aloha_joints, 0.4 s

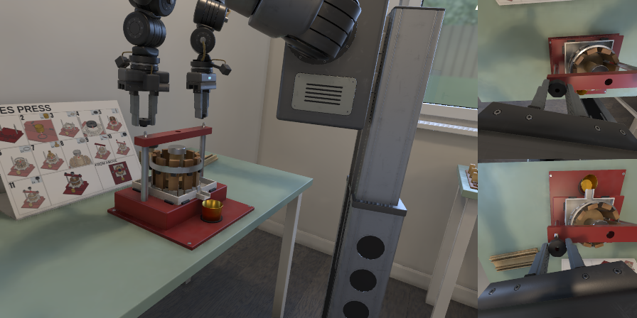R joints 120 9 -118 124 -54 15 -153, 394 -85 1031, -5 0 -100, 8 100 0, 32. L joints 111 19 -110 116 -70 12 152, 461 135 1029, 0 0 -100, -55 -84 0, 32. Torso joints 776. Base. Camera 47 845 1174, 22 -94 -27, -96 -25 9
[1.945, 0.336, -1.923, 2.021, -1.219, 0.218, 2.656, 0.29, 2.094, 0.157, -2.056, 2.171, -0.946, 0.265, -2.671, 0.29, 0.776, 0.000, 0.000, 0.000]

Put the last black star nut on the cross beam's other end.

[1.933, 0.356, -1.924, 2.072, -1.212, 0.179, 2.685, 0.21, 2.070, 0.154, -2.057, 2.179, -0.940, 0.266, -2.661, 0.00, 0.775, 0.000, 0.000, 0.000]
